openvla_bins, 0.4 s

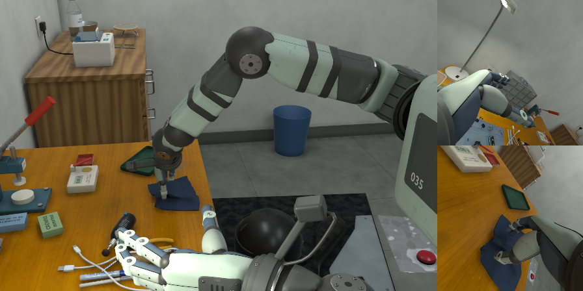R -140 110 1137, -1 90 44, -17 -44 88, 48, tips 13 9 105, 20 70 105, 5 70 105, -8 34 56. L -56 87 494, -45 -42 79, 89 -23 39, 81, tips 13 10 103, 18 -89 104, 3 -89 105, -11 -90 102. Camera 628, 0 -90 -44

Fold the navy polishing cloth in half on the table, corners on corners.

127 135 130 128 126 127 151 128 128 128 128 128 128 128 128 128 128 128 128 128 128 128 128 128 128 255 128 128 128 128 128 128 128 128 128 128 128 128
